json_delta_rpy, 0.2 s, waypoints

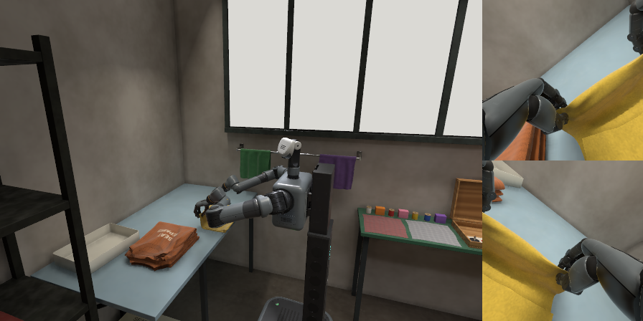R 651 -197 887, 14 5 -99, 99 6 15, 3, tips 18 42 121, 25 61 124, 6 62 124, -13 57 121. L 637 12 890, 16 -1 -99, -99 -6 -16, 1, tips 17 -42 121, 25 -60 124, 6 -60 124, -13 -55 121. Base. Camera -242 1374 1680, 39 -89 -26, -92 -40 -1

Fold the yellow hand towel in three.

{"right": {"position": {"x": -14.6, "y": -2.3, "z": 2.0}, "rotation": {"roll": 1.2, "pitch": -4.5, "yaw": 0.0}, "grip": 0.00, "thumb": {"thumb_x": 0.8, "thumb_y": 8.7, "thumb_z": -3.1}, "index": {"index_x": -1.0, "index_y": -8.8, "index_z": -3.2}, "middle": {"middle_x": 0.0, "middle_y": -5.1, "middle_z": -2.1}, "ring": {"ring_x": -0.2, "ring_y": 0.8, "ring_z": 0.0}}, "left": {"position": {"x": -13.5, "y": -1.6, "z": 2.1}, "rotation": {"roll": 0.2, "pitch": -5.0, "yaw": 0.0}, "grip": 0.00, "thumb": {"thumb_x": 1.9, "thumb_y": -8.0, "thumb_z": -3.4}, "index": {"index_x": -0.9, "index_y": 8.5, "index_z": -3.1}, "middle": {"middle_x": 0.0, "middle_y": 3.2, "middle_z": -1.1}, "ring": {"ring_x": -0.1, "ring_y": -0.6, "ring_z": -0.1}}}
